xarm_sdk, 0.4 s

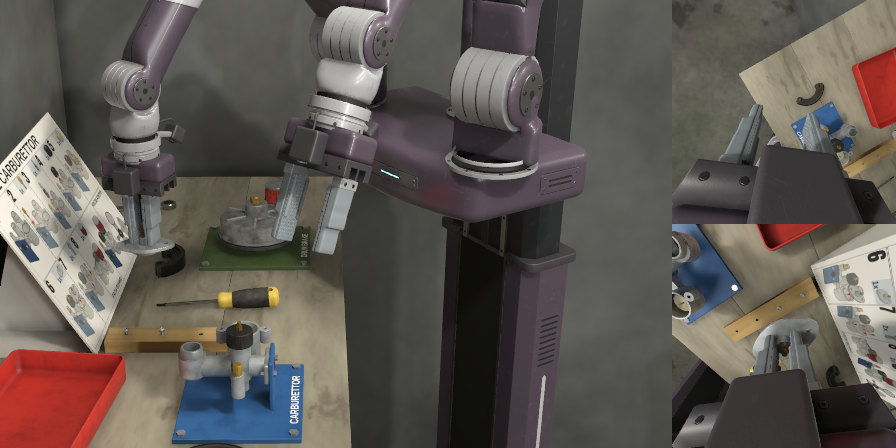R 478 -90 1010, -1 0 -100, 64 -77 -1, 16. L 442 324 1153, 39 14 -91, 34 -94 0, 49. Base. Camera 935 1192 1583, -48 -79 -39, -85 52 0
right.set_servo_cartesian([477.9, -89.6, 1010.2, -179.6, 0.4, 39.8])
right.set_gripper_position(147)
left.set_servo_cartesian([442.2, 324.3, 1152.9, 179.7, -24.6, 19.7])
left.set_gripper_position(444)
base.move(0.0, 0.0, 0.0)

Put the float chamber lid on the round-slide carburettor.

right.set_servo_cartesian([477.8, -91.9, 1009.4, -179.5, 0.2, 40.3])
right.set_gripper_position(0)
left.set_servo_cartesian([442.7, 321.6, 1153.4, 180.0, -24.7, 19.6])
base.move(-19.6, 46.2, 0.3)
